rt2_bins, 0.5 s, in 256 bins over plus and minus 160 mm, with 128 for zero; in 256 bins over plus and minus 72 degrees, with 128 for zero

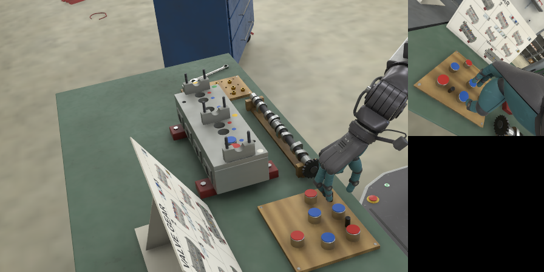R 675 383 63, 1 -1 -100, 100 0 1, 41, tips 15 19 122, 24 76 123, 6 75 123, -8 32 78, -18 32 70. Base. Camera 1156 1193 850, -19 -82 -55, -95 29 -12

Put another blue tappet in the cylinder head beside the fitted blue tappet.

0 128 128 115 128 128 128 142 128 128 128 128 128 128 128 128 128 128 128 128 128 128 128 128 128 128
